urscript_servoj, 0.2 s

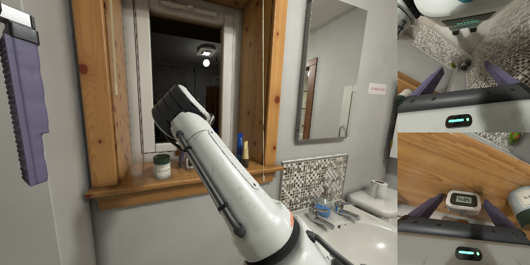R joints 135 6 105 79 64 63 132, 462 -649 25, 40 -27 -87, 56 83 1, 128. L joints 165 -8 -122 54 -10 111 -125, 302 -40 218, 0 0 -100, 0 100 0, 128. Torso joints 392. Camera 115 -81 266, 48 -87 -13, -88 -48 0
servoj([2.3476, 0.1040, 1.8284, 1.3797, 1.1177, 1.0978, 2.2992]) # right
rq_move(0) # right
servoj([2.8720, -0.1391, -2.1251, 0.9393, -0.1685, 1.9356, -2.1872]) # left
rq_move(0) # left
set_torso([0.392])

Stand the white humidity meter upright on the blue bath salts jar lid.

rq_move(80) # right
